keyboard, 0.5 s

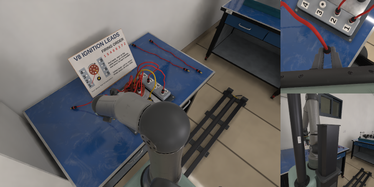R -135 766 387, 5 96 27, 98 1 -20, 15. Base. Camera 1768, 0 82 57, 100 0 0

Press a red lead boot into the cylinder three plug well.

> d15 f40 w106 i13 e16 l5 x15
